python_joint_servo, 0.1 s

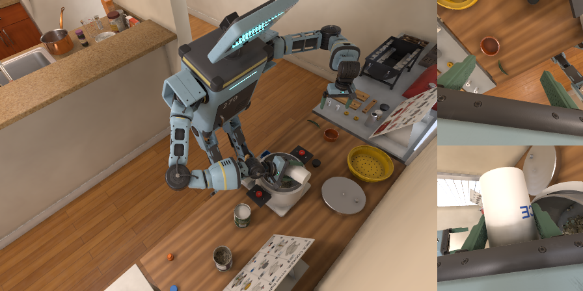R joints 77 47 -81 112 43 -19 93, 521 -56 234, 52 77 -38, 10 -50 -86, 66. L joints 111 62 -86 111 94 -95 5, 441 319 311, 0 0 -100, -71 -71 0, 107. Torso joints 474. Base. Camera 782 -664 1209, -49 37 -79, 67 74 -7
right.servo_j([1.338, 0.826, -1.409, 1.947, 0.759, -0.330, 1.626])
right.gripper.move(0.066)
left.servo_j([1.931, 1.085, -1.507, 1.945, 1.637, -1.664, 0.082])
left.gripper.move(0.107)
torso.move(0.474)
base.move(0.000, 0.000, 0.000)

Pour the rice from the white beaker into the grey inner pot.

right.servo_j([1.555, 0.799, -1.613, 1.869, 1.126, -0.310, 1.544])
right.gripper.move(0.064)
left.servo_j([1.931, 1.085, -1.507, 1.945, 1.637, -1.663, 0.081])
